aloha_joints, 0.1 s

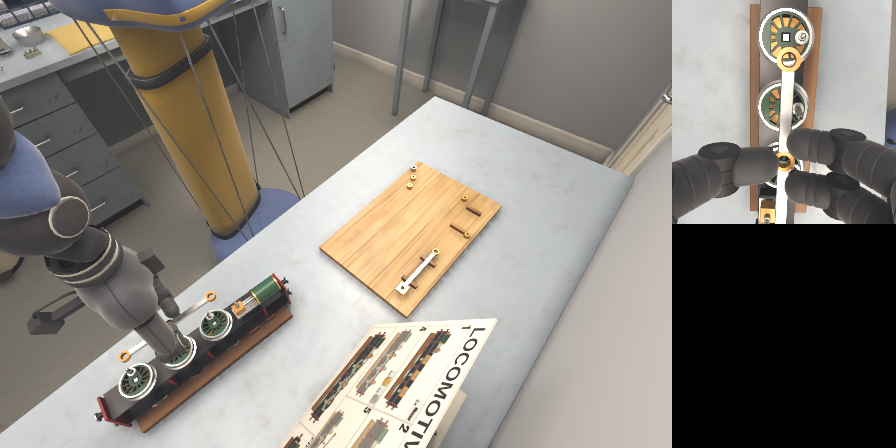R joints 100 92 -113 104 -78 -3 -50, 502 -741 160, -1 1 -100, -89 46 1, 4, tips 0 -15 159, 15 11 161, -15 12 160. Torso joints 922. Camera 818 -808 633, -27 55 -79, 92 39 -3
[1.743, 1.600, -1.964, 1.818, -1.361, -0.055, -0.881, 0.03, 0.000, -0.015, 0.159, 0.015, 0.011, 0.161, -0.015, 0.012, 0.160, 0.922]

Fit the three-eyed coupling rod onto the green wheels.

[1.771, 1.625, -2.010, 1.816, -1.355, -0.063, -0.904, 0.00, 0.000, -0.005, 0.153, 0.015, 0.002, 0.156, -0.015, 0.005, 0.157, 0.918]
